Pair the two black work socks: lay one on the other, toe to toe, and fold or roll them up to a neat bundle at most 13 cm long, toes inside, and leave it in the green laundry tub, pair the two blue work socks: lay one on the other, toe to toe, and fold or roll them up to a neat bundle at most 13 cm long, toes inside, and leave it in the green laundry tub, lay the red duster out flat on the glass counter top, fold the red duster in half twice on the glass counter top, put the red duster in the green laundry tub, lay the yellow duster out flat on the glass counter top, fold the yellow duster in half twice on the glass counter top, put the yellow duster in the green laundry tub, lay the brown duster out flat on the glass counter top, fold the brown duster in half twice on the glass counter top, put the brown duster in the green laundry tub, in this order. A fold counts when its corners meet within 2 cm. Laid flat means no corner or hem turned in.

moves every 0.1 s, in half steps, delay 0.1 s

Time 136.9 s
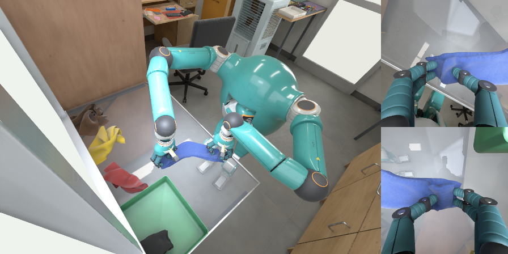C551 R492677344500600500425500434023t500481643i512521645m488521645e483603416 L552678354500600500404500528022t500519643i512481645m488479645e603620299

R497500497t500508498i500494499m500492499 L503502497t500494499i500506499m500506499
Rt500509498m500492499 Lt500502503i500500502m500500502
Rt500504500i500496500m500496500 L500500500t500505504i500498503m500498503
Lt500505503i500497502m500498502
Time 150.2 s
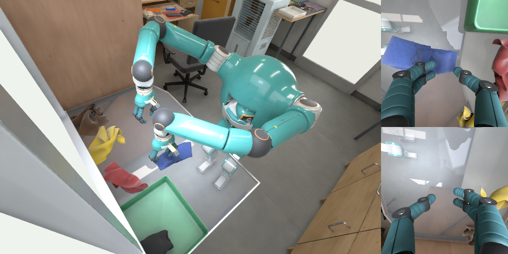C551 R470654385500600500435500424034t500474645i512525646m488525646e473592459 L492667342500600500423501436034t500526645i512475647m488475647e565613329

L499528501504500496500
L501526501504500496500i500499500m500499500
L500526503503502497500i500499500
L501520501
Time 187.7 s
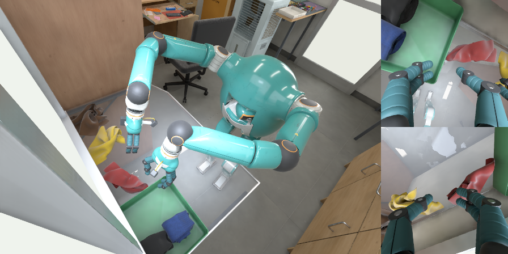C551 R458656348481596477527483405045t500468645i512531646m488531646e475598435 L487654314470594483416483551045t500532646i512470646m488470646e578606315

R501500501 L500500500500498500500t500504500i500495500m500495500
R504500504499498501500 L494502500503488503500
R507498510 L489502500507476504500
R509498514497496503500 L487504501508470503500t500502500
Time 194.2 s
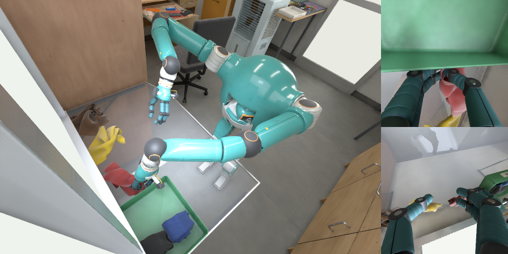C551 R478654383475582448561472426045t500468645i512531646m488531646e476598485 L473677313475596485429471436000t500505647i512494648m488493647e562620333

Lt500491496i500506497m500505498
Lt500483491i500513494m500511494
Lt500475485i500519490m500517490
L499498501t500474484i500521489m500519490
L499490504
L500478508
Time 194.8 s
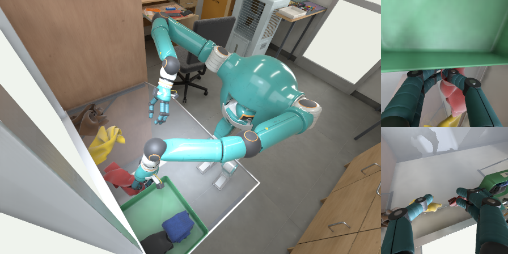C551 R478654383475582448561472426045t500468645i512531646m488531646e476598485 L473677313475596485429471436000t500503646i512495647m488495647e561621333

L499466513
L497458517
L500450523
L503446525
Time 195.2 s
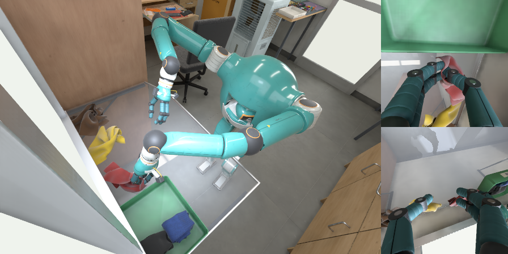C551 R478654383475582448561472426045t500468645i512531646m488531646e476598485 L473669317475596485429471436000t500503646i512495647m488495647e561617333

L506440528
L509444528
L506468517
L501490504
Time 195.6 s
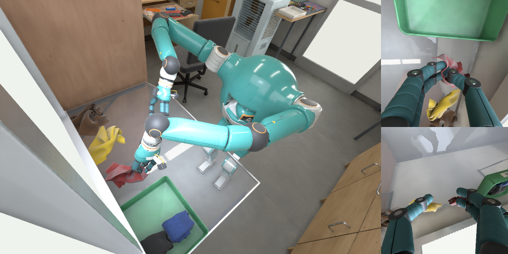C551 R478654383475582448561471426045t500468645i512531646m488531646e476598485 L474657322475596485429471436000t500503646i512495647m488495647e563610332

hold
hold
hold
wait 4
R501498499500496503500t500492500i500508500m500508500 L504476510497506506500
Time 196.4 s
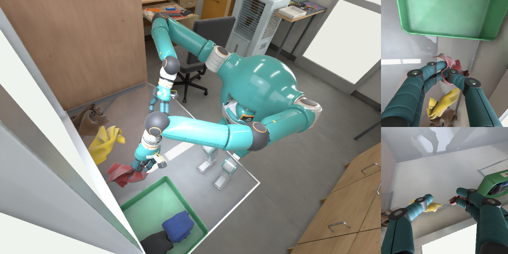C551 R478654383475582448561472426045t500468645i512531646m488531646e476598485 L474657322475596485429471436000t500503646i512495647m488495647e563609333

R503496497499490504500t500488500i500512500m500512500 L506452520494510511500
R506492497497486508500 L509440523494514514500
R504492499497484511500t500494500 L509442525494514514500
R504490499497482511500 L507440524494514514500
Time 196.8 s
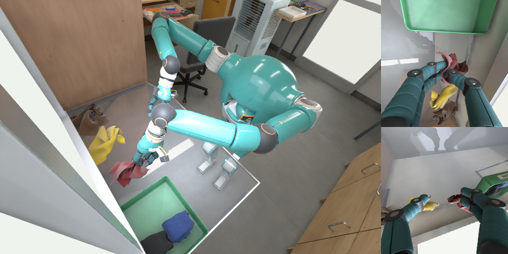C551 R479653382476580446566473430065t500458645i512541646m488540646e477598486 L475649326468593483427464441000t500503646i512495647m488495647e567605327

R506490497497480511500 L507442524493514513500
R507490496497480514500 L509442523493514513500
R506488494496478516500 L507442521494514514500
R506486494496476516500 L509442520494514514500
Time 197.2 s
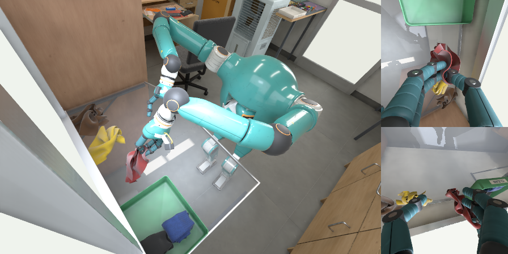C551 R480651382476577441578479441069t500456645i512542646m488542646e477598488 L476636331457588482426454451000t500503646i512495647m488495647e573599323

R506488497496476516500 L509442520492516514500
R506488497496476516500 L510440518492516514500
R506488494496478513500 L510440518492514514500
R506488494496480513500 L510442518492514514500
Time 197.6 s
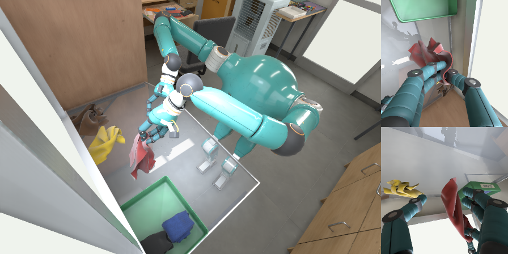C551 R481648381479572434590488458069t500456645i512543646m488542646e479598492 L478622336444581483427442464000t500502646i512495647m488495647e579592320

R504488496497480514500 L511442517492516514500
R506490497497480511500 L511442517493516516500
R504490496497482511500 L511442517492516517500
R503492497497486508500 L510442518490516516500
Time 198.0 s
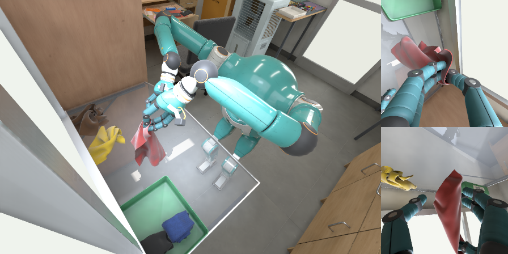C551 R483646380482569430596495471069t500456645i512543646m488542646e480599493 L479610339435575485430434474000t500502645i512495647m488495647e582589318

R501494499499490507500 L509446517492514514500
R500498500499494504500 L506464511t500477486
hold
L500500500500502500500
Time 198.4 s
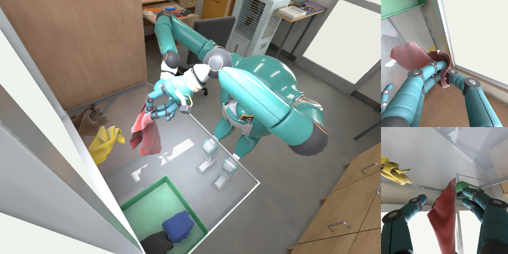C551 R483644379484567427598500479069t500456645i512543646m488542646e480599495 L481599343427567487435426484000t500502645i512495647m488495647e586586317

R500500500
hold
hold
hold
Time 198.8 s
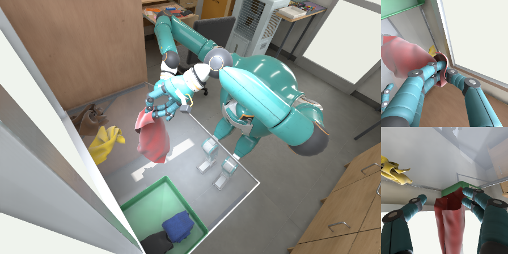C551 R483644379484567427598500479069t500456645i512543646m488542646e480599495 L481599343427567488435426485000t500502645i512495647m488495647e586586317

hold
hold
hold
hold
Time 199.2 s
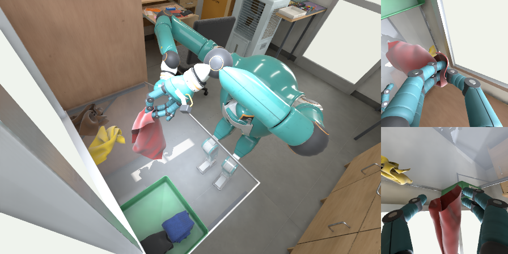C551 R483644379484567427598500479069t500456645i512543646m488542646e480599495 L481599342427567488435426485000t500502645i512495647m488495647e586586317

hold
hold
hold
hold
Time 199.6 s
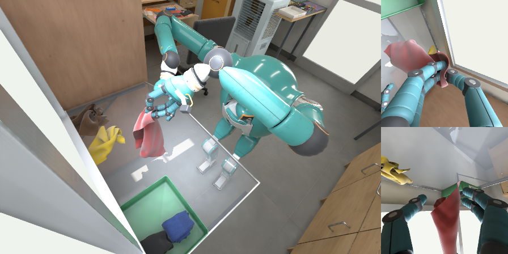C551 R483644379484567427598500479069t500456645i512543646m488542646e480599495 L481599342427567488435426485000t500502645i512495647m488495647e586586317

hold
hold
hold
hold
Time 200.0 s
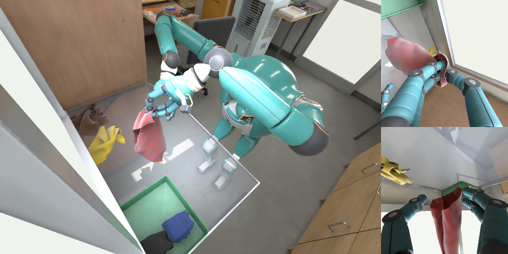C551 R483644379484567427598500479069t500456645i512543646m488542646e480599495 L481599343427567488435426485000t500502645i512495647m488495647e586586317

hold
hold
hold
hold
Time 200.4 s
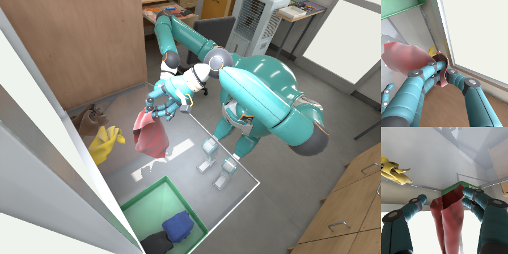C551 R483644379484567427598500479069t500456645i512543646m488542646e480599495 L481599343427567488435426485000t500502645i512495647m488495647e586586317

hold
hold
hold
hold
